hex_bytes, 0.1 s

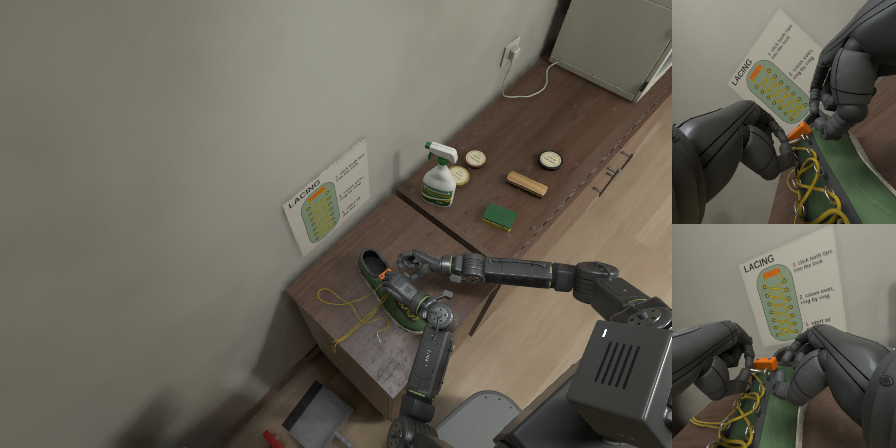R 63 1182 515, -85 42 -33, -49 -34 80, 5, tips 14 27 91, 15 52 92, 5 36 62, -8 34 55, -18 33 50. L 26 1178 483, -50 77 39, 52 63 -58, 0, tips 15 -32 90, 16 -43 91, 6 -38 54, -9 -35 48, -18 -34 44. Base. Camera 1295, -9 86 50, 99 10 0

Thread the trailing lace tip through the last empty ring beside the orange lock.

8068058077EC8057EEF0480080080080080080080080080080080080080080080081380581381A81D811FFF800800800800800800800800800800800800800800800800800800
